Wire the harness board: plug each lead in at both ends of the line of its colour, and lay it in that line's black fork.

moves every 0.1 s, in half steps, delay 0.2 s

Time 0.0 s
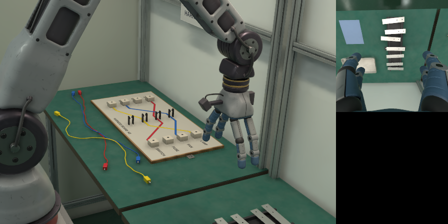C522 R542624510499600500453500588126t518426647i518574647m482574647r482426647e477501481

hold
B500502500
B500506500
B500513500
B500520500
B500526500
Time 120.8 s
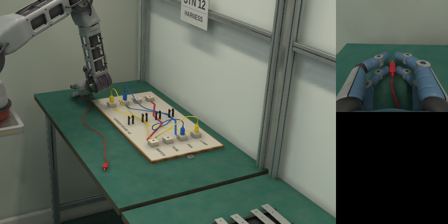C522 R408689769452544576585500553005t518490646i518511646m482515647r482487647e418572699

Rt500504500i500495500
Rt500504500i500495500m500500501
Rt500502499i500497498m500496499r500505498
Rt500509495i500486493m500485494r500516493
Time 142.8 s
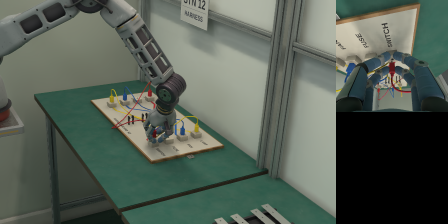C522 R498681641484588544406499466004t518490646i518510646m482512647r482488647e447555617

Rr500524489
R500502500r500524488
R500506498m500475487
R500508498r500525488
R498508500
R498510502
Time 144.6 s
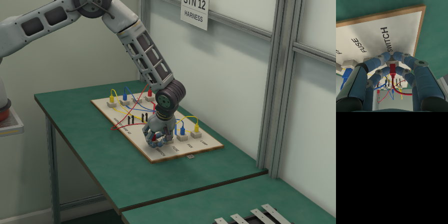C522 R498685641483587546406500466004t518490646i518510646m482513647r482490646e449558617

Rr500527487
R500506502m500469485
Rm500468485
Rm500468484
R498502502
R498496502m500467483
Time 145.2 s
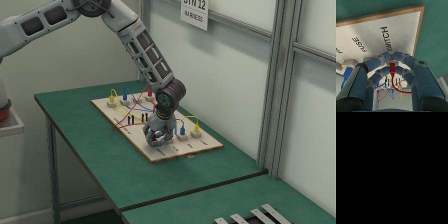C522 R497685641484588545406500466004t518490646i518510646m482512647r482489647e448558617

R500494502
R500494502r500529485
Rm500468482
Rm500468482r500530484
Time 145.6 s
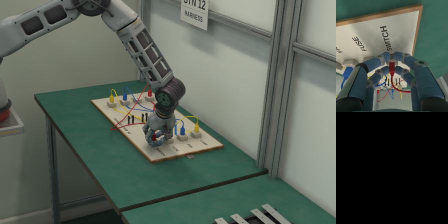C522 R497685641484588544406500466004t518490646i518510646m482511648r482488648e448557617

hold
R500500500t500496500i500504500m500472482r500527484
R500502500t500493500i500507500m500476483r500523485
R500504500t500490500i500510500m500480485r500518486
Rt500489500i500512500m500486487r500513488
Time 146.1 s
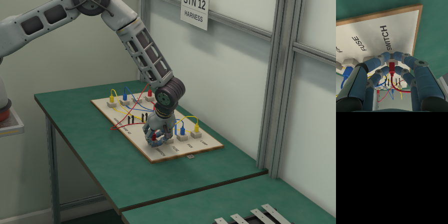C522 R497685641484588544406500466007t518488646i518511646m482511647r482488647e448557617

Rt500489500i500512500m500492490r500508491
Rm500495492r500506493
Rm500497495r500503496
Rm500499498r500501498
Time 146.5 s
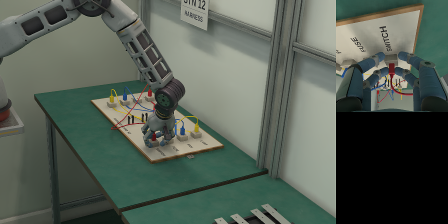C522 R497686641484588544406500466036t518474646i518526646m482512641r482486642e448557617

R503490496m500502500r500498500
R503488492m500504502r500496501
R506482487m500506503r500494503
R507474483m500510505r500490505
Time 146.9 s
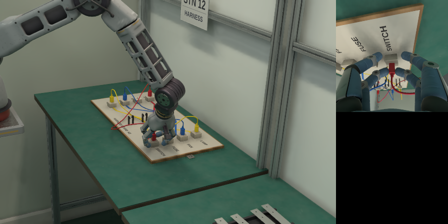C522 R497684641484588544406500466039t518473646i518527646m482514640r482485641e448556617

R507466481m500510504r500490504
R507460483m500508503r500493503
R504462488r500496501
R501472492
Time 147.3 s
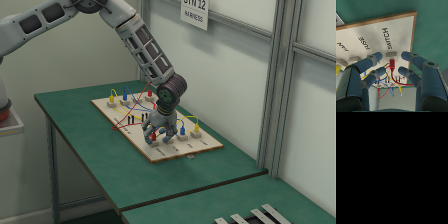C522 R499677637484588545406500466039t518473646i518527646m482525646r482474646e445553615

R501484496
hold
hold
R500500500
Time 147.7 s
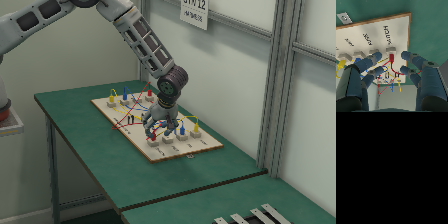C522 R499673636484588545406500466039t518473646i518527646m482527646r482472646e444551614

Rt500497501i500503501m500504501r500497501
Rt500485504i500515504m500516504r500485504
Rt500472503i500532503m500532503r500469503
Rt500461500i500539500m500539500r500461500
Rt500470497i500533496m500532496r500467496
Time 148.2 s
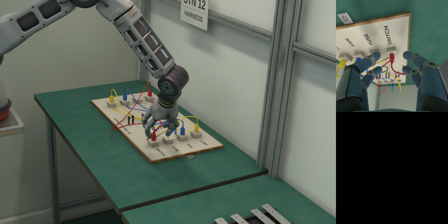C522 R499673636484588545406500466067t518458650i518541650m482542650r482459650e444551614

Ri500519496m500519496r500481496
Rt500491498
hold
Rt500497499
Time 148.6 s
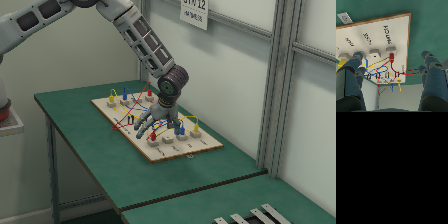C522 R499673636484588545406500466126t519426647i518574647m482573647r482427647e444551614

Rt500501500m500499500r500501500
R498498500500504500500t500505500i500496500m500496500r500504500
R496496501500508500500t500508500i500493500m500492500r500507500
R494494501502514502500t500510500i500490500m500490500r500509500
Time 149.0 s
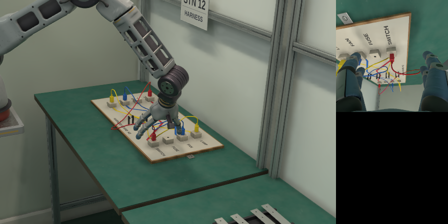C522 R499673636484588545405500467126t519427647i518573647m482572647r482428647e444550614

R490492501501522504500t500510500i500490500m500490500r500510500
R484488500501528504500t500509500i500489500m500490500r500511500
R482484501503534505500t500507500i500489500m500489500r500511500
R481484503505538507500t500505500i500489500m500489500r500511500
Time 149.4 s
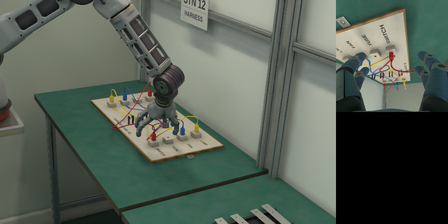C522 R496671636491587548401498485102t518441647i518559647m482558647r482442647e441547613

R479484503503538508500t500505500i500489500m500489500r500511500
R479486503503538508500t500506500i500489498m500489497r500511497
R479486505503538508500t500508499i500489493m500488492r500511492
R479486507503536508500t500508499i500489489m500488488r500511488
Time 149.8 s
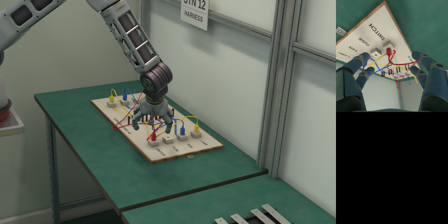C522 R493668637499586552401493510084t518447647i518547647m482546646r482454646e436540612

R479486507503536508500t500509497i500490486m500489487r500511487
R479488507503538508500t500509494i500490490m500490491r500510491
R478488509501538508500t500509490i500490494m500490495r500510495
R476488511501536510500t500509488i500489498m500490498r500510498
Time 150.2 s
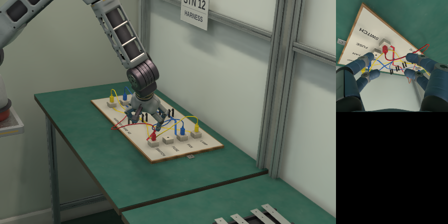C522 R488665638509585553408486537058t518458644i518532633m482531632r482469632e430534612

R476488513502536510500t500510490i500490499m500490499r500510499
R478490513502536510500t500509494i500495500m500495500r500505500
R478490515501536510500t500508498i500495500m500495500r500505500
R476490515501538510500t500506499i500496500r500504500
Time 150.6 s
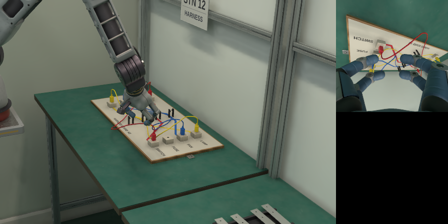C522 R484662640517585550423479561035t518470631i518521630m482520630r482479630e425529615

R475492517501538510500t500505500
R475492517501536510500t500507500
R475494519501536510500
R475494519501538510500t500505500
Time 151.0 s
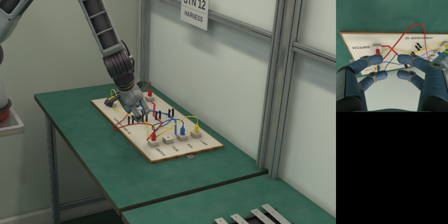C522 R478660644525586544448473581022t518479631i518518630m482518630r482483630e419524618

R477494521501536510500t500502498i500495498m500495498r500505498
R474494523498536512500t500501500i500499500m500499500r500500501
R474496524498536512500t500501499i500498499m500498499r500502499
R474498524501538510500t500501501i500502501m500502501r500498501
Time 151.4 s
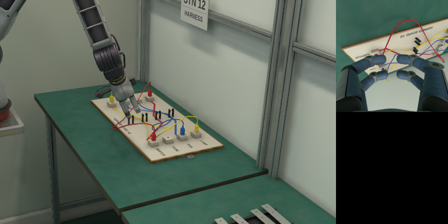C522 R472659649529589536475470592017t518482630i518515630m482515630r482485630e413520624

R476500525501538510500
R476500527499536510500r500498501
R476500527499536510500
R476502527499538510500
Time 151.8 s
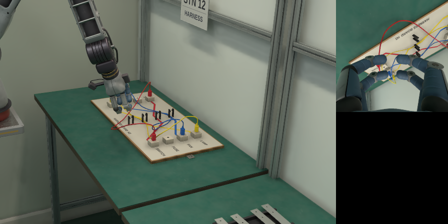C522 R468659653531591529500470595017t518483631i518517630m482517630r482484630e409517630

R478504529499538510500
R478506529499536510500
R479506529499536508500
R481508530499536508500
